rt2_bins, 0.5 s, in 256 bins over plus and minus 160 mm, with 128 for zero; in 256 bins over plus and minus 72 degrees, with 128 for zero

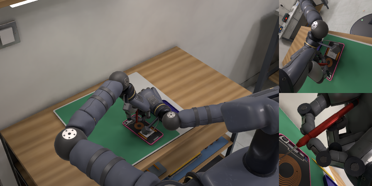R 681 36 835, 77 -5 -64, 62 31 72, 0, tips 35 65 102, 21 42 64, 5 40 64, -10 38 59, -22 38 55. L 556 108 844, 11 17 -98, 19 96 19, 0, tips 17 -36 107, 19 -57 108, 6 -45 63, -11 -43 56, -22 -42 51. Base. Camera -283 470 1796, 69 -31 -66, -39 -92 2

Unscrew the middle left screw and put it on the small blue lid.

0 128 128 128 128 128 128 255 128 128 128 128 128 128 128 128 128 128 128 128 128 128 128 128 128 128 128 128 128 255 129 127 128 128 129 127 128 128 128 128 128 128 128 128 128 128 128 128
